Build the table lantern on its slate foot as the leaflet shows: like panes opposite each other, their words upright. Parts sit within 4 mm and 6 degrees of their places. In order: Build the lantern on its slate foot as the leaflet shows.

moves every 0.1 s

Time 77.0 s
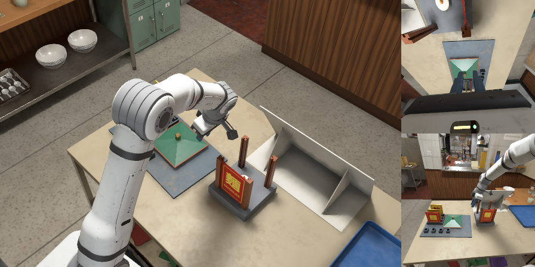C549 R496748460479596521428499431022e468638382

R458505543499501499500
R459506542499501498500
R458507542
R459508543499501499500
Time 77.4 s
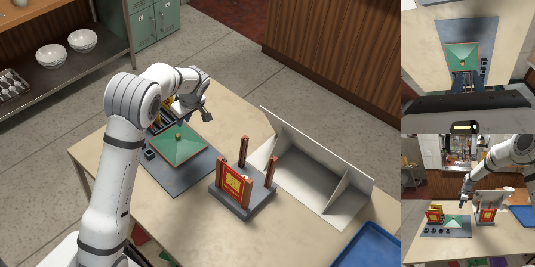C549 R481750475482596519427500431022e461643393

R459508543499501499500
R459509543499501499500
R459509542499501499500
R459509542499501499500
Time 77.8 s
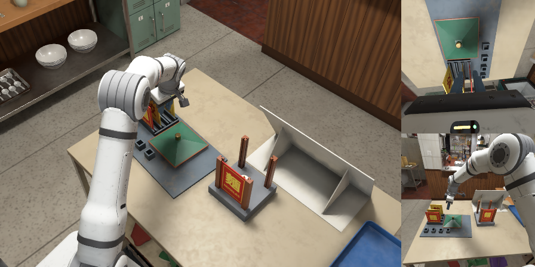C549 R462754494483597517426499433022e454651405

R460510543499501499500
R460510543500501499500
R463510540500501499500
R471508531
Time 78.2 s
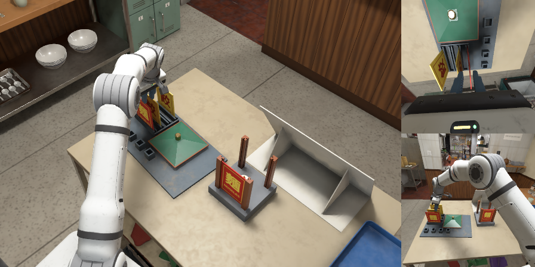C549 R446758511485598516425500434022e447663416

R480505521500500500500
R491502510500500500500
hold
hold
